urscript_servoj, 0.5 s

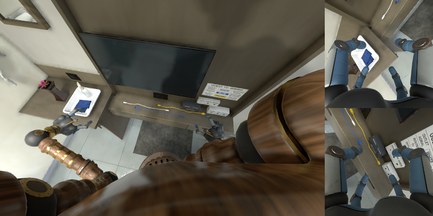R joints 83 -39 4 122 60 -79 -5, 304 -412 243, 83 -7 -56, -5 -100 5, 118, tips 0 -74 179, 64 0 179, 0 64 179, -64 0 179. L joints 44 -1 1 110 40 -91 15, 561 469 299, 61 -29 -74, -56 -82 -14, 116, tips 0 73 179, 62 0 179, 0 -62 179, -62 0 179. Torso joints 617. Base. Camera 94 -14 1112, 44 -12 -89, -26 -97 0
servoj([1.4449, -0.6888, 0.0721, 2.1309, 1.0392, -1.3798, -0.0849]) # right
rq_move(101) # right
set_thumb([0.000, -0.074, 0.179]) # right
set_index([0.064, 0.000, 0.179]) # right
set_middle([0.000, 0.064, 0.179]) # right
set_ring([-0.064, 0.000, 0.179]) # right
servoj([0.7699, -0.0241, 0.0182, 1.9171, 0.6931, -1.5908, 0.2570]) # left
rq_move(104) # left
set_thumb([0.000, 0.073, 0.179]) # left
set_index([0.062, 0.000, 0.179]) # left
set_middle([0.000, -0.062, 0.179]) # left
set_ring([-0.062, 0.000, 0.179]) # left
set_torso([0.617])
set_base([0.000, 0.000, 0.0000])

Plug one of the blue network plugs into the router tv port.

servoj([1.4443, -0.6863, 0.0744, 2.1299, 1.0402, -1.3819, -0.0845]) # right
rq_move(157) # right
set_thumb([0.000, -0.051, 0.179]) # right
set_index([0.040, 0.000, 0.179]) # right
set_middle([0.000, 0.040, 0.179]) # right
set_ring([-0.040, 0.000, 0.179]) # right
servoj([0.7700, -0.0281, 0.0187, 1.9234, 0.6937, -1.5933, 0.2581]) # left
rq_move(159) # left
set_thumb([0.000, 0.050, 0.179]) # left
set_index([0.039, 0.000, 0.179]) # left
set_middle([0.000, -0.039, 0.179]) # left
set_ring([-0.039, 0.000, 0.179]) # left
